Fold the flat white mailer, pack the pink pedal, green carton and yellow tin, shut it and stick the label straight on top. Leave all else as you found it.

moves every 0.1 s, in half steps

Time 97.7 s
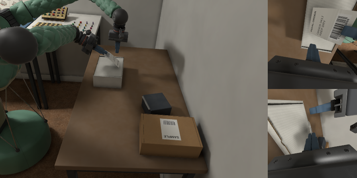C537 R475638514586550499550414500000e415573395 L489643531495600500400495502000e418578633

R492522501
R483548501 L498500495
R476560500e522538510 L497518464
R473558499e520534511 L497538434
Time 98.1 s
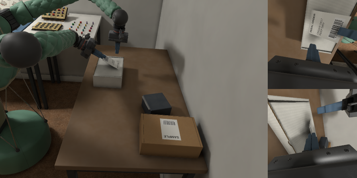C537 R472647514586550499550414500000e418577396 L489645528495600500400495502000e419578631

R478552499e519536509 L496552418
R487538499500500500514e516532506 L497554425500498500500
Re509518505 L497544455
R494498501 L498530486
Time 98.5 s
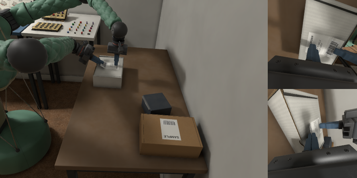C537 R470655514587550499550413500000e420582397 L489656514495600501400495501000e425583620

R492494501 L496516502
R486490502499500503503
R472480502 L496496502
R463468495501500502500 L490486502
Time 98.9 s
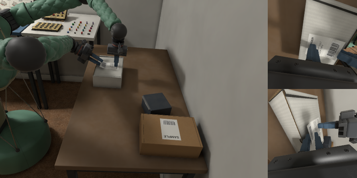C537 R467653513587550499550413500016e420580397 L489657514495600500400495501000e426584620

R466466454501500508500e462486445 L460484503e495494509
R480466411501500517510e433490399 L434490503e491492519
R489464389501500526500e415498378 L445506500e499506512
R499464384500500535512e407504380 L478520499e506518499
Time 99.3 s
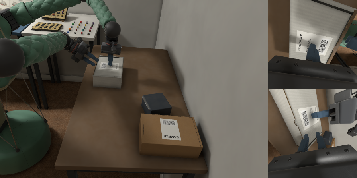C537 R462646498580560499560420499026e407577379 L480656514495600500400495501000e423581624

R503464389500500539500e408506397 L498518501
R505462395501500541512e415508413 L501506502
R505460395499500542500e423510425 L502496504
R503460400500500539500e435512444 L495484504
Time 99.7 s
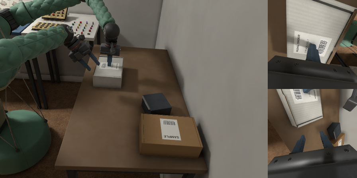C537 R464639474559581499581441500050e387578358 L479658514495600500400495501000e423581624

R497474440500500524500 L464484503
R494486483500502509500 L434490503
L447508504e498504510
L479520503e506512495
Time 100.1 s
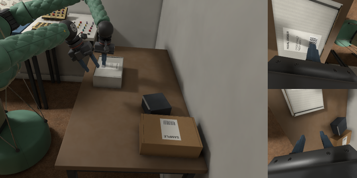C537 R464636466549587500587451499050e381578354 L471656514495600500400495501000e421580627

R501500502 L496518500
L500502500500500500510
L499472507498500501507
L500438520498500501519e490484511
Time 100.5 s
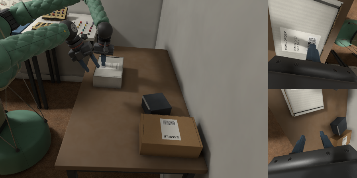C537 R464636466550587499587450499050e381579354 L470656514495600500400495501000e421580628

L499428547e478478530
L496436570500500500526e472486545
L497450580e471496552
L501450581500500500515e471496552
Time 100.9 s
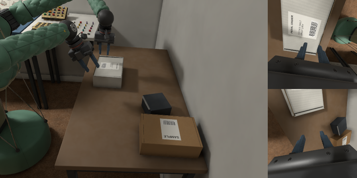C537 R464636466550587499587450499050e381579354 L470643527495600500400495501035e414574638

L500450579e470498551
L500454574e471498544
L498468549
hold
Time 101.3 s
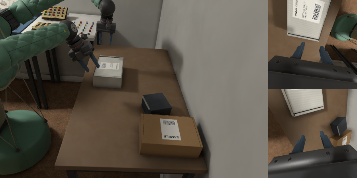C537 R464636466550587499587450499050e381579353 L470635541495600500400495501050e406573649

L498498501
hold
hold
hold
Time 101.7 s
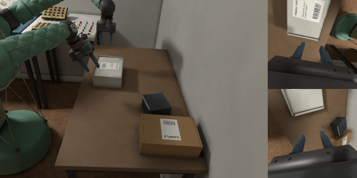C537 R464636466550587499587450499050e381579354 L471635541495600500400495501050e406573649

hold
R495496502
hold
hold
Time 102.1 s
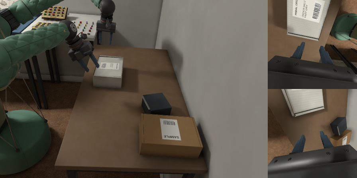C537 R463636466550587499587450499050e381579353 L470635541495600500400495501050e406573649

hold
hold
hold
hold
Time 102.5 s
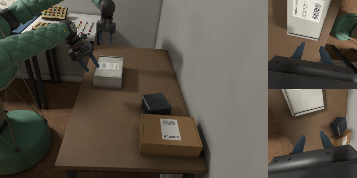C537 R463636466550587499587450499050e381579353 L470635541495600500400495501050e406573649

hold
hold
hold
hold
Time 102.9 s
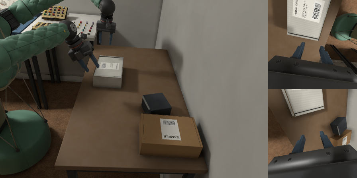C537 R463636466550587499587450499050e381579353 L470635541495600500400495501050e406573649

done
